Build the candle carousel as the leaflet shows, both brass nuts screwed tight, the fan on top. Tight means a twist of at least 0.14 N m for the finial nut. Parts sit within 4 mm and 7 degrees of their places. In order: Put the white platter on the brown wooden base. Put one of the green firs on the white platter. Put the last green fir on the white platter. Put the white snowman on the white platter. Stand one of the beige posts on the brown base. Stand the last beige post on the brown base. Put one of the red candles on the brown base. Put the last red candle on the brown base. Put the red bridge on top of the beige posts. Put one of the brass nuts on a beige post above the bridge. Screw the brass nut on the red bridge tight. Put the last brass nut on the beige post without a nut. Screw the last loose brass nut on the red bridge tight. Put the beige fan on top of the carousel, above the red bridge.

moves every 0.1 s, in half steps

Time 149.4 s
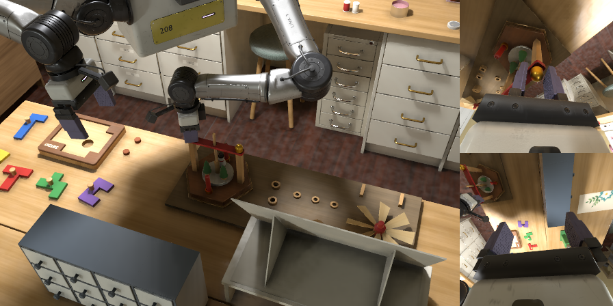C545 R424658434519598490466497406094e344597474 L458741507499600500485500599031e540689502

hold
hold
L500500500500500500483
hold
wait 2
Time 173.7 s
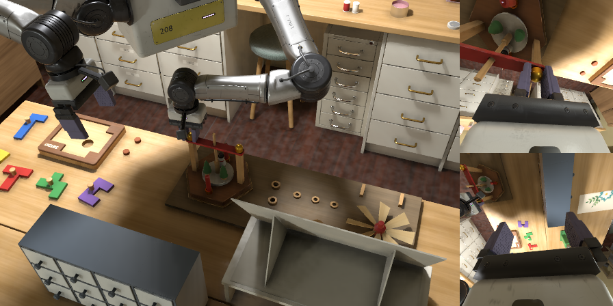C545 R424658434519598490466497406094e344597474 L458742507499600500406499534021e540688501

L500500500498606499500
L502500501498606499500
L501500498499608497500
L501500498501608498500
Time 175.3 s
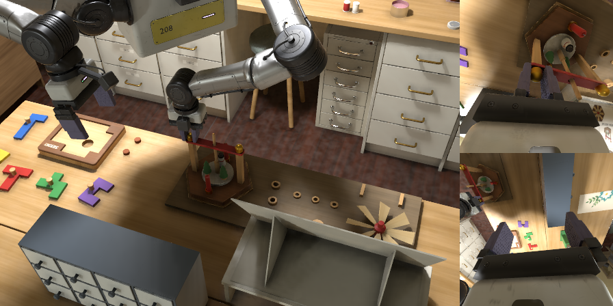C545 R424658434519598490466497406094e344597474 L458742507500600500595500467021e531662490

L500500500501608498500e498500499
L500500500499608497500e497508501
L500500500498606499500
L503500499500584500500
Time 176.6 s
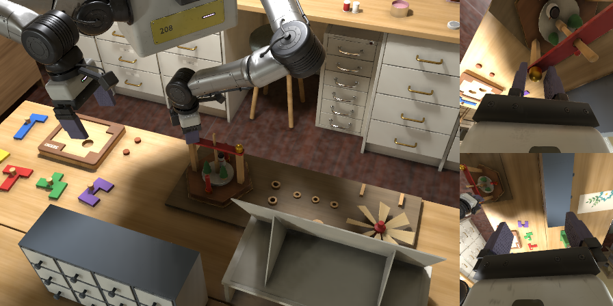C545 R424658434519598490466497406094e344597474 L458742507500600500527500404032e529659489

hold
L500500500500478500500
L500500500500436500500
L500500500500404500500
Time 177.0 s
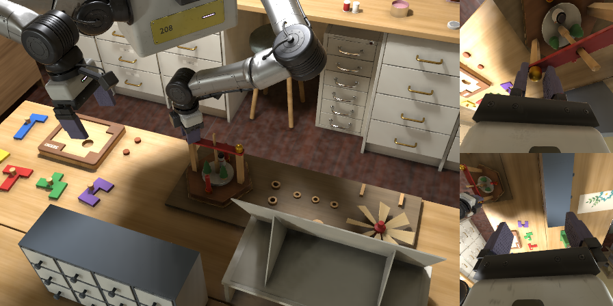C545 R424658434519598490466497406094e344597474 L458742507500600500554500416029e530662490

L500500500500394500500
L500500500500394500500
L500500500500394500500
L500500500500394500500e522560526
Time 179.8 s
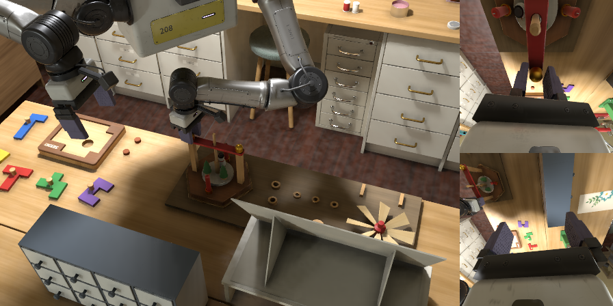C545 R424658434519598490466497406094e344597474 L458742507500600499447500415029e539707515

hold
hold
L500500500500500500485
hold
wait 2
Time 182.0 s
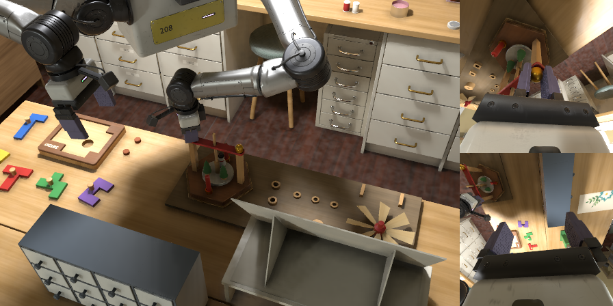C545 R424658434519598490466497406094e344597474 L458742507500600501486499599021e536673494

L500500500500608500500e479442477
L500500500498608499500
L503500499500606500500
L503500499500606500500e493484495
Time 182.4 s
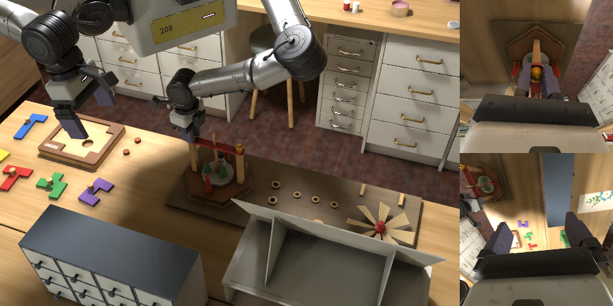C545 R424658434519598490466497406094e344597474 L458742507500600501560500580021e531662490

L501500498500606500500e500500500
L500500500500606500500e500502500
L500500500500608500500e499506502
L500500500500608500500e500500500
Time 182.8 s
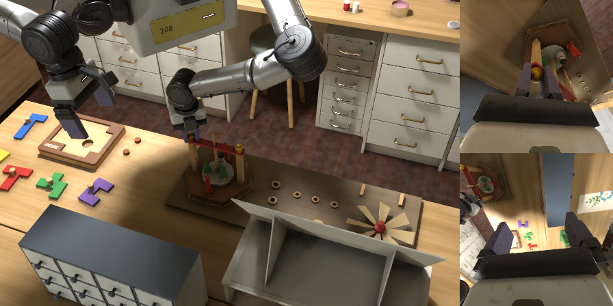C545 R424658434519598490466497406094e344597474 L458742507500600501597500524021e531663490

L500500500500608500500e502504501
L500500500500606500500e494494498
L500500500498606499500e498500499
L501500498498608499500e500500500
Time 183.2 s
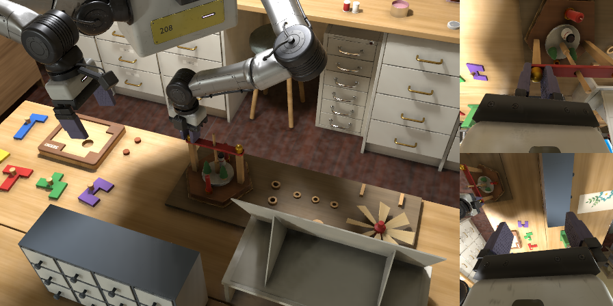C545 R424658434519598490466497406094e344597474 L458742507500600500581500441021e531662490

L500500500500608500500e500502500
L500500500500608500500
L500500500498582499500
L500500500498542499500
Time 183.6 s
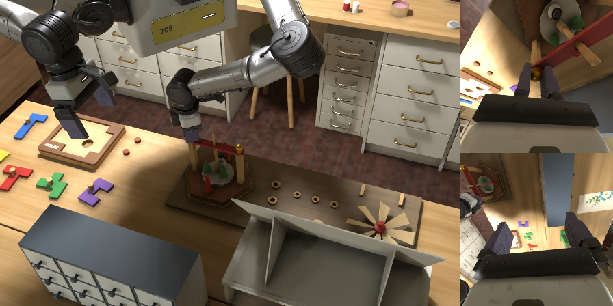C545 R424658434519598490466497406094e344597474 L458742507500600500528500404021e529659489

hold
hold
L500500500500500500514
L500500500500500500508
hold
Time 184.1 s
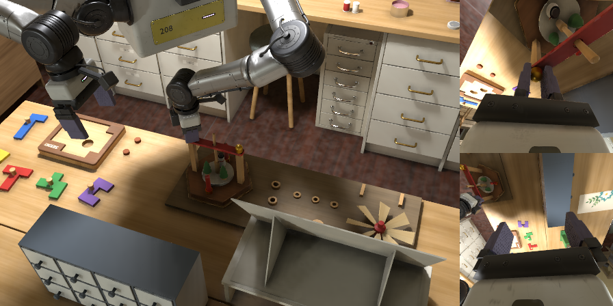C545 R424658434519598490466497406094e344597474 L458742507500600500526500403024e529659489

hold
hold
hold
L500500500500492500500
L500500500500456500500
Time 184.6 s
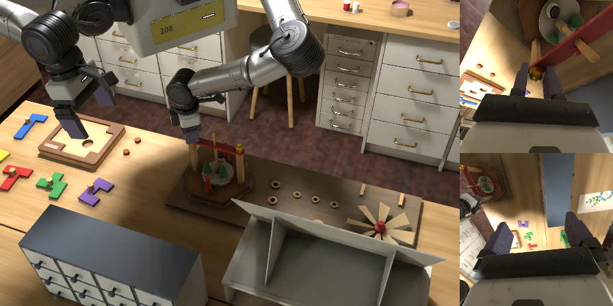C545 R424658434519598490466497406094e344597474 L458742507500600500528500404029e529659489

L500500500500416500500
L500500500500394500500
L500500500500398500500
L500500500500434500500
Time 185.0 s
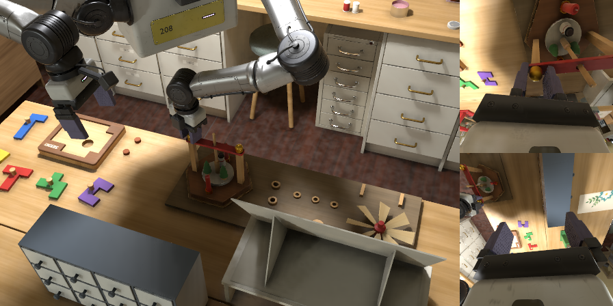C545 R424658434519598490466497406094e344597474 L458742507500600500582500442029e533667491

hold
L500500500500496500500
L500500500
L500500500500500500486
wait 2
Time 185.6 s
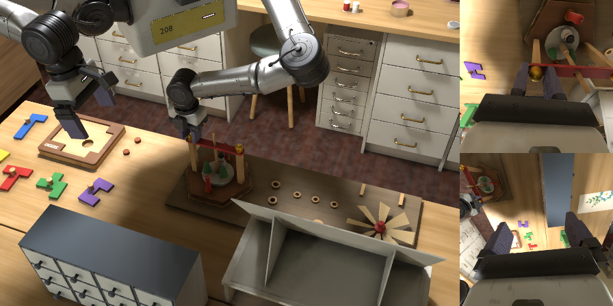C545 R424658434519598490466497406094e344597474 L458742507500600500588500452029e534669492

hold
hold
hold
L501500498500508500500
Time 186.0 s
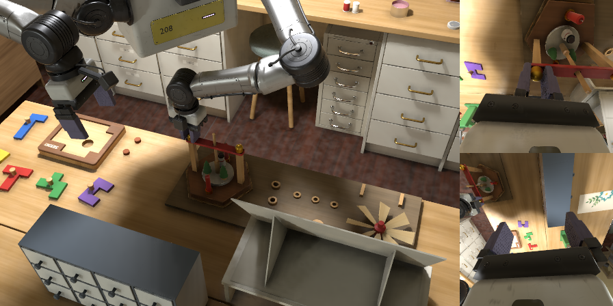C545 R424658434519598490466497406094e344597474 L458742507500600500587500451022e534669492

L501500498500540500491
L501500498500574500500
L500500500500592500500
L502500501499594497500
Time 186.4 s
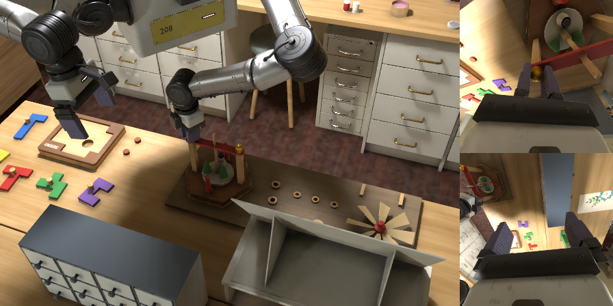C545 R424658434519598490466497406094e344597474 L458742507500600500551500414021e531663490

L502500501498580499500
L503500499500562500500
L501500498500544500500
L500500500500528500500
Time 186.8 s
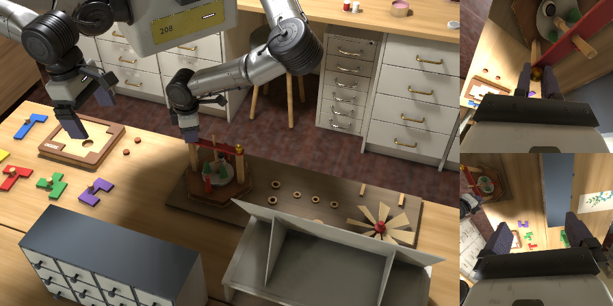C545 R424658434519598490466497406094e344597474 L458742507500600500513500401022e528657488

L500500500500514500500
hold
hold
L500500500500508500500
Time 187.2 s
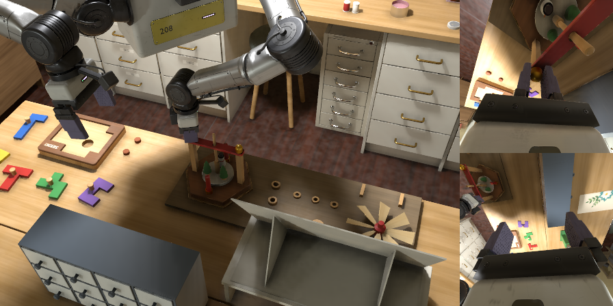C545 R424658434519598490466497406094e344597474 L458742507500600500509500400021e527656488

L500500500500514500500e496500500
L500500500500512500500
hold
hold
hold
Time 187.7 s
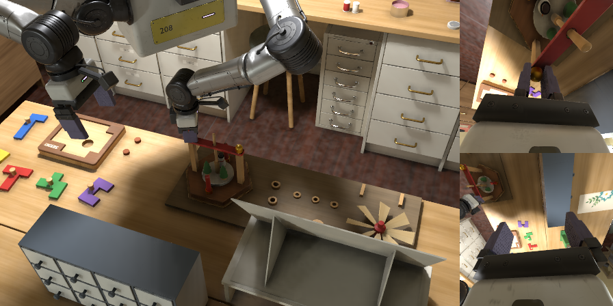C545 R424658434519598490466497406094e344597474 L458742507500600500503500400021e527656488

L500500500500508500500
L500500500500516500500
hold
hold
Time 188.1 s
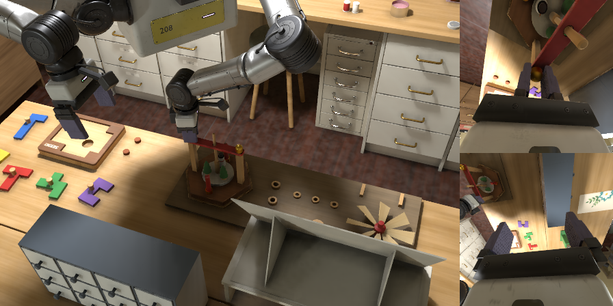C545 R424658434519598490466497406094e344597474 L458742507500600500496500400021e526655488

hold
L500500500500502500515
hold
hold
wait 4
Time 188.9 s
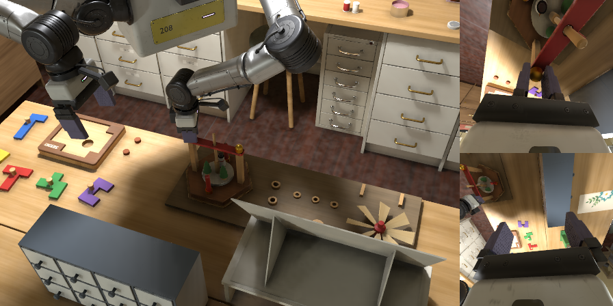C545 R424658434519598490466497406094e344597474 L458742507500600500496500400028e526655488

hold
hold
hold
L500500500500474500500
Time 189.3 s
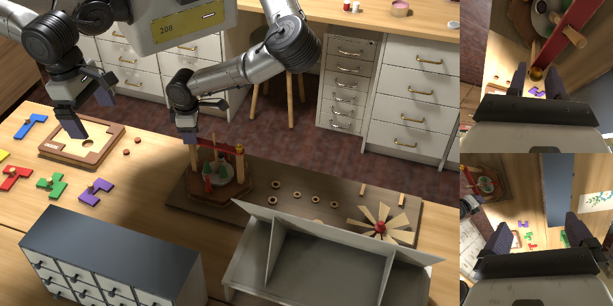C545 R424658434519598490466497406094e344597474 L458742507500600500497500400036e526655488

L500500500500430500500
L500500500500398500500
L500500500500388500500
L500500500500386500500
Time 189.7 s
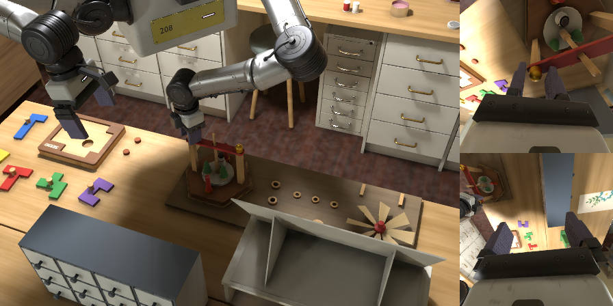C545 R424658434519598490466497406094e344597474 L458742507500600500564500423036e531663490

L500500500500386500500
L501486498500410500500
L503462497500450500500
L514448492498474499500
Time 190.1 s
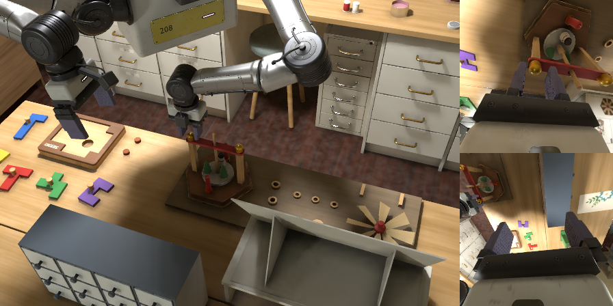C545 R424658434519598490466497406094e344597474 L459737506500600500594500467036e536669493

L523450483498472499500
L535460475497464501500
L541468471497462503500
L547478471496462500500
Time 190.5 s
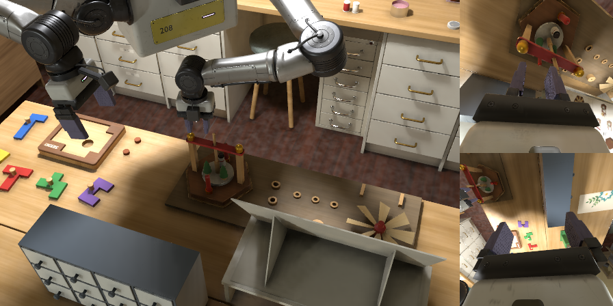C545 R424658434519598490466497406094e344597474 L467729501499600498600501492036e545663495

L552488470496462500500
L557498468497462503500
L561504468497462503500
L564512471497462501500
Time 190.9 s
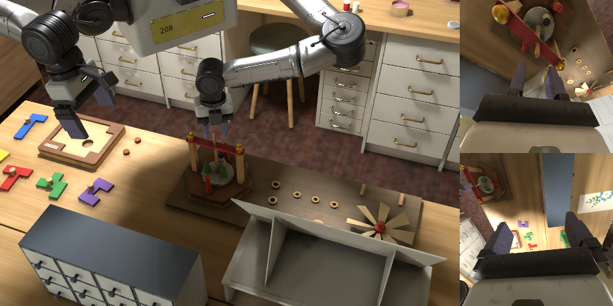C545 R424658434519598490466497406094e343597474 L479729495499600495598502520036e557662501

L565518475497462503500
L567522476497462503500
L566522478497462503500
L564522477497462503500
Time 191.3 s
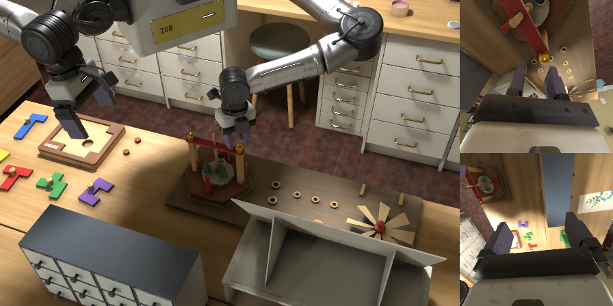C545 R424658434519598490466497406094e343597474 L493733490498600493588505547036e569665510

L563520479497462503500
L560518478497462503500
L557516479496462505500
L555514478496462505500
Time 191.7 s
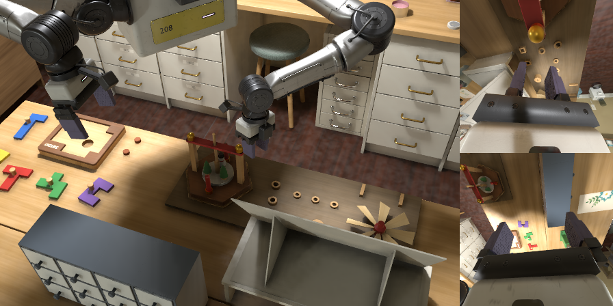C545 R424658434519598490466497406094e343597474 L505737485497599490572509569036e578667519

L555514478498462506500
L553514477498462506500
L553514477498462506500
L552514477496462505500
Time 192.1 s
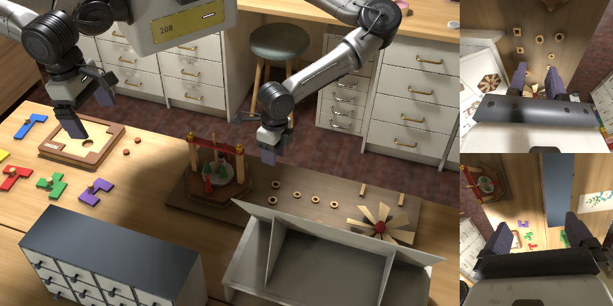C545 R424658434519598490466497406094e344597474 L517740480497599487549513586036e583669527

L551514479498460506500
L551514479498462506500
L553514477498462506500
L553514477497462507500
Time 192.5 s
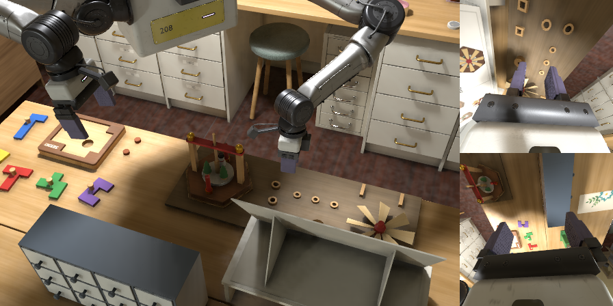C545 R424658434519598490466497406094e344597474 L528743475496599485522516596036e587671534

L553514479497462507500
L551512479497462507500
L551512479497462507500
L552514477497462507500
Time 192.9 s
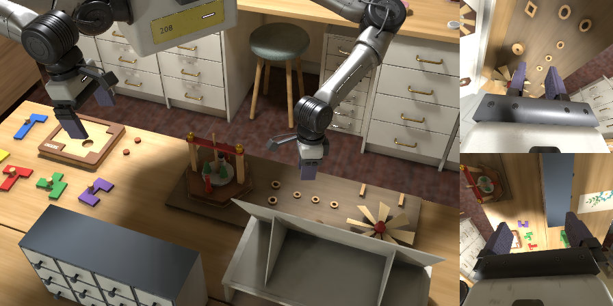C545 R424658434519598490466497406094e344597474 L537745471495598482498518598036e589674539

L553514477498462506500
L551514479497462507500
L553512479497462507500
L553514479497462507500
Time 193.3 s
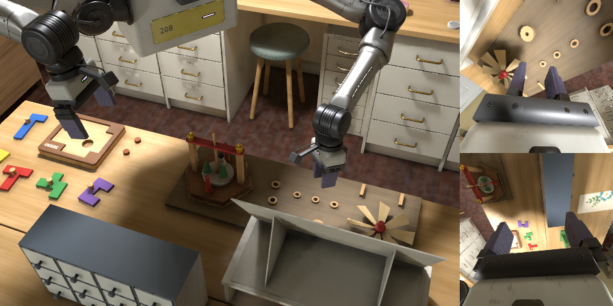C545 R424658434519598490466497406094e344597474 L550748466495598479466518592036e590676542

L552514477497464507500
L551514479498464510500
L552512477498462510500e500504504
L551514479498462510500e499504502
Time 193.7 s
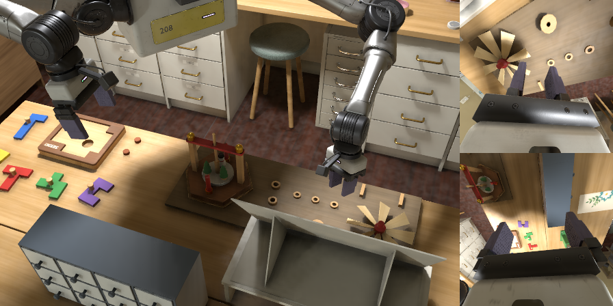C545 R424658434519598490466497406094e344597474 L560751461494597477441516579036e590678544

L552512477496462509500
L551514479496464509500
L549514478498464510500
L549514478498464510500
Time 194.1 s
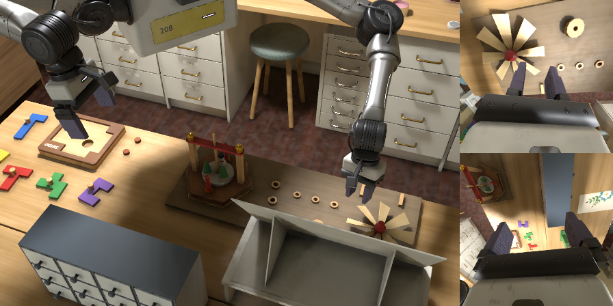C545 R424658434519598490466497406094e344597474 L571754456494596474421511560036e589680544

L549516478498462510500
L548518480498462510500
L545518478498464510500
L542520479498464510500
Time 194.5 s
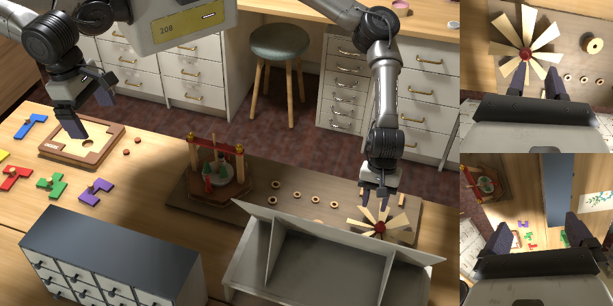C545 R424658434519598490466497406094e344597474 L581758452494596471407505537036e586683541

L538524478498462512500
L528524483498470510500
L513524488
L503520493500496500500
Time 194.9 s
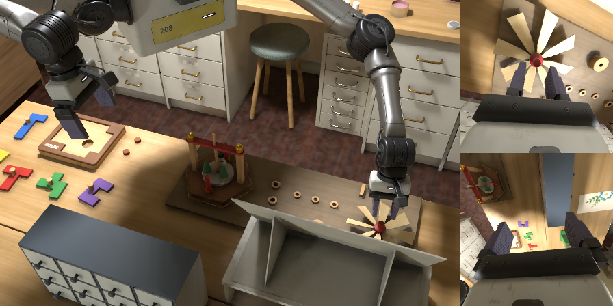C545 R424658434519598490466497406094e344597474 L586763449493595470402500521036e583686538

L500512496
L501504498
hold
hold
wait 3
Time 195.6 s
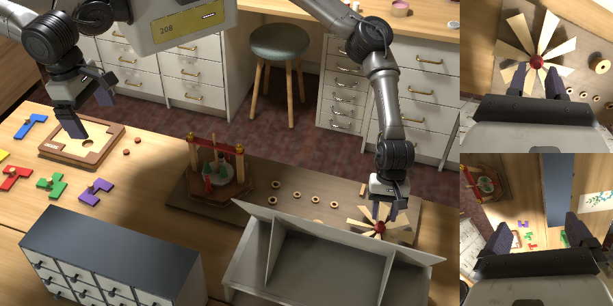C545 R424658434519598490466497406094e344597474 L586764448494595469402500520036e582687537

L497522492
L494540487
L492540488
L498524495
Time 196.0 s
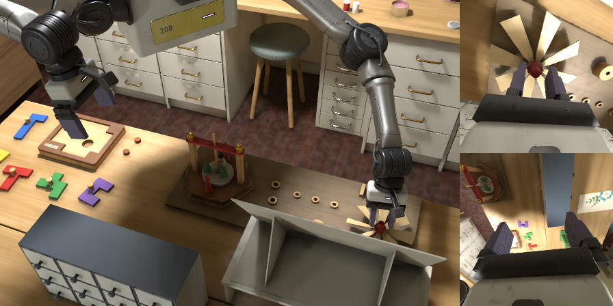C545 R424658434519598490466497406094e344597474 L585770446493595470402500520036e577690533

L501510496
L501504498
hold
hold
L499500502500500500475
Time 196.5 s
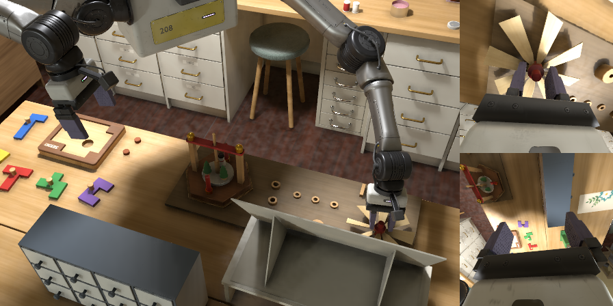C545 R424658434519598490466497406094e344597474 L585772446494595469402500520036e576691532

hold
L500500500
hold
hold
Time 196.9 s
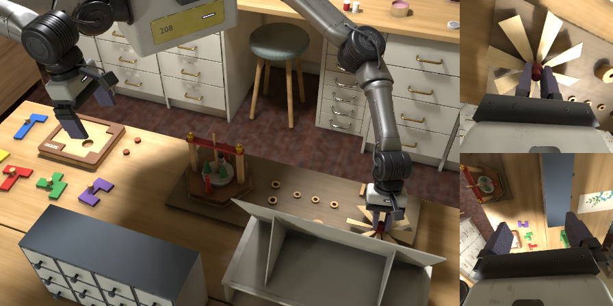C545 R424658434519598490466497406094e344597474 L585772446494595469402500520016e576691532

L500500500
L500496500
L500476500500500500495
L499454502
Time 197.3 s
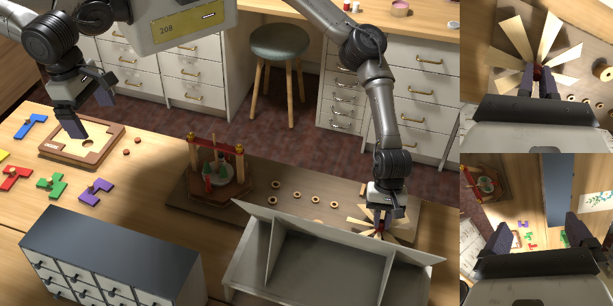C545 R424658434519598490466497406094e344597474 L585770446494595469402500520015e577690533

L491444507
L477446517
L450448530
L431450542
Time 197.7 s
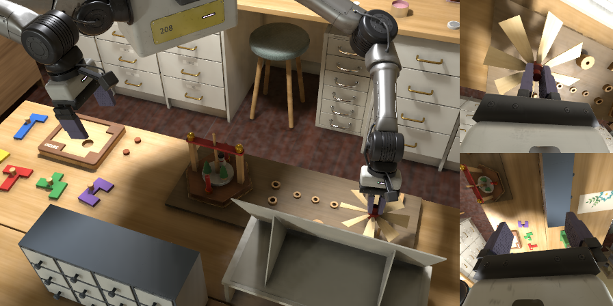C545 R424658434519598490466497406094e343597474 L578757451494595469402500520015e585684540

L419456551
L416456552
L416458552e521480529
L416460552
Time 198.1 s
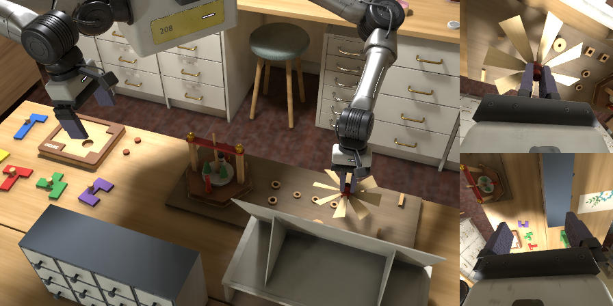C545 R424658434519598490466497406094e343597474 L560748462494595469402501520015e591680548

L416462552502500501500
L414462553
L414460551
L414460551
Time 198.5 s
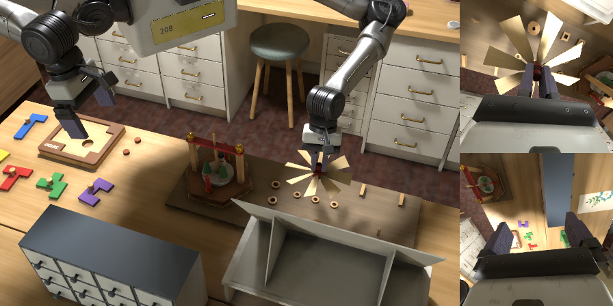C545 R424658434519598490466497406094e344597474 L543739473494595469402500520015e592679552

L414460551
L414460551e494500487
L416460552e491500479
L417460550e487506472
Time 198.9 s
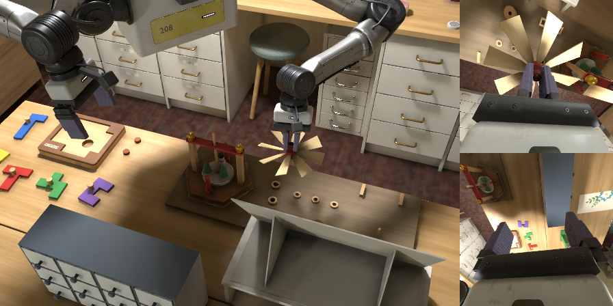C545 R424658434519598490466497406094e344597474 L525730484494595469402500520015e591679550

L413462550e480514463
L413464549e473516453
L414470542e465520446
L420480536e459524444
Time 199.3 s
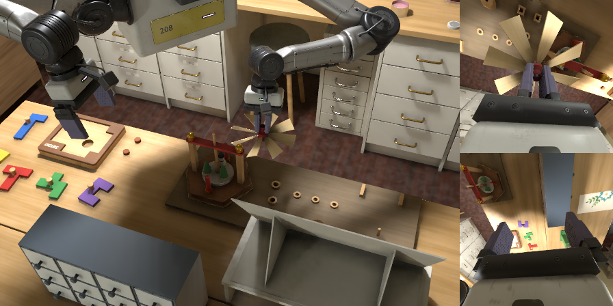C545 R424658434519598490466497406094e344597474 L509724493494595470402500520015e586682541

L443488526500498500500e467520458
L468496516
L486500508
L492500503
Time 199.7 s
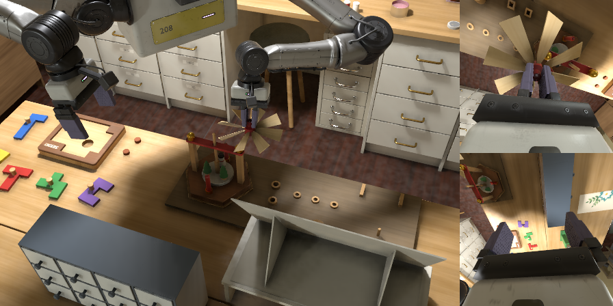C545 R424658434519598490466497406094e344597474 L500723497494595470402500519015e581685534

hold
L498500499
hold
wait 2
L471500504
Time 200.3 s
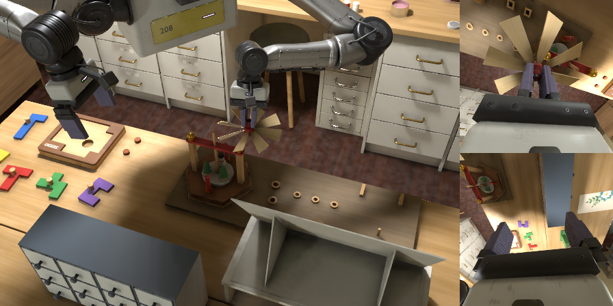C545 R424658434519598490466497406094e344597474 L500723497494595470402500519015e581686534

L441502508
L431502508
L440502507
L447502506
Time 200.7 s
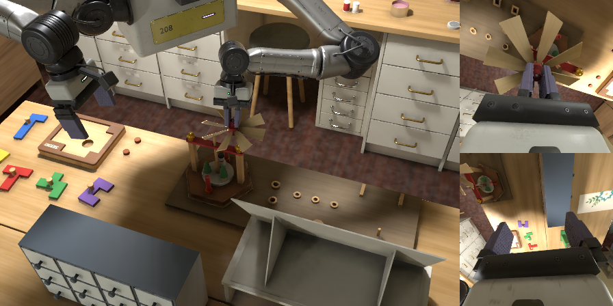C545 R424658434519598490466497406094e344597474 L488723498494595470402500519015e570691525

L451502505
L460502504501500503500
L467502503
L473500503
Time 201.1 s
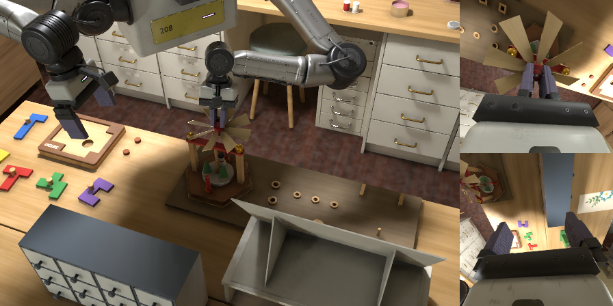C545 R424658434519598490466497406094e344597474 L479723499493595470402499519015e562695519

L478500502e481500482
L487500501e489490483
L493500502e497484486
L496502500e500482487
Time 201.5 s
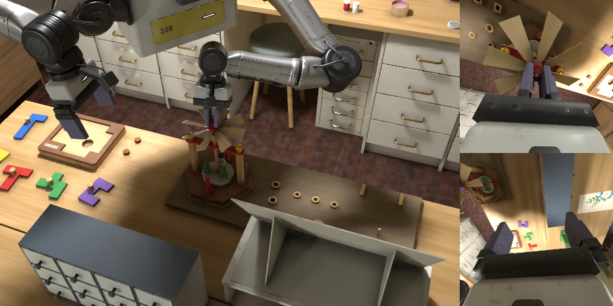C545 R424658434519598490466497406094e344597474 L476723500493595470402499519015e559694516

L498506499e504484491
L500506500e504490495
L500506500
L500508500
